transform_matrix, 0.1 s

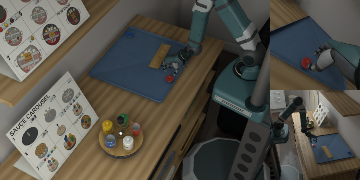R 449 47 64, 0 0 -100, 100 8 0, 23, tips 15 21 124, 15 74 125, 6 43 74. Base. Camera -294 1330 1473, 42 -55 -73, -79 -61 0
matrix: -0.080 0.997 0.001 0.449 0.997 0.080 0.001 0.047 0.001 0.002 -1.000 0.064; gripper: 0.023; thumb: 0.015 0.021 0.124; index: 0.015 0.074 0.125; middle: 0.006 0.043 0.074
base: 0.000 0.000 0.000

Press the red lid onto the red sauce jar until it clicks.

matrix: -0.080 0.997 0.002 0.449 0.997 0.080 -0.002 0.046 -0.002 0.002 -1.000 0.064; index: 0.015 0.073 0.125; middle: 0.007 0.043 0.074
